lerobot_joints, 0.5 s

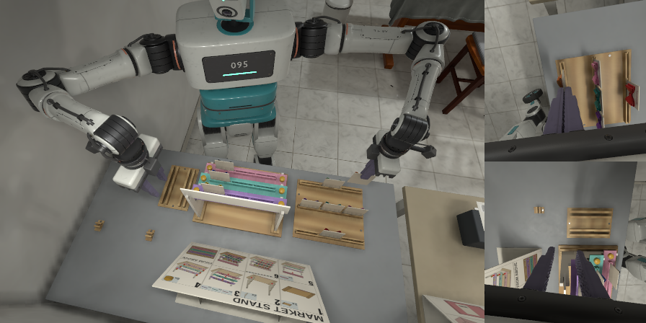R joints 110 57 -93 108 105 -100 -13, 420 -270 1072, -1 -1 -100, -90 43 0, 40. L joints 114 71 -116 107 96 -84 -74, 423 381 965, 1 0 -100, 96 -30 0, 1. Torso joints 389. Base. Camera 723 -49 1730, -47 4 -88, 12 99 -2
{"right_j1.pos": 110.1, "right_j2.pos": 56.8, "right_j3.pos": -93.3, "right_j4.pos": 108.1, "right_j5.pos": 104.9, "right_j6.pos": -99.9, "right_j7.pos": -12.5, "right_grip.pos": 31, "left_j1.pos": 113.5, "left_j2.pos": 71.0, "left_j3.pos": -116.2, "left_j4.pos": 106.6, "left_j5.pos": 95.8, "left_j6.pos": -84.1, "left_j7.pos": -73.7, "left_grip.pos": 1, "t1.pos": 388.6, "forward.pos": 0.0, "left.pos": 0.0, "turn_left.pos": 0.0}

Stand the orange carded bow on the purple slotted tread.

{"right_j1.pos": 110.2, "right_j2.pos": 56.8, "right_j3.pos": -93.2, "right_j4.pos": 108.1, "right_j5.pos": 104.9, "right_j6.pos": -100.0, "right_j7.pos": -12.5, "right_grip.pos": 31, "left_j1.pos": 117.3, "left_j2.pos": 57.7, "left_j3.pos": -111.4, "left_j4.pos": 109.5, "left_j5.pos": 104.0, "left_j6.pos": -87.5, "left_j7.pos": -58.5, "left_grip.pos": 0, "t1.pos": 387.9, "forward.pos": 0.0, "left.pos": 0.0, "turn_left.pos": 0.0}
